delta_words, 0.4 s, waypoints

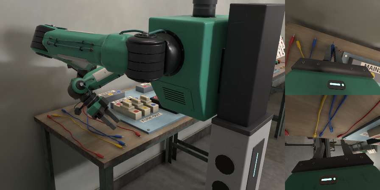R -105 500 1019, 72 69 -9, 12 0 99, 56. L -336 503 1337, -36 89 27, 60 0 80, 11. Base. Camera 558, 1 34 94, 100 -2 0

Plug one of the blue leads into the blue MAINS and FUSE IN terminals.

R left 8 up 1 away 2 tipnear 1 tipright 5 L right 3 up 6 near 1 tipnear 1 ccw 2 tipright 2 close 11
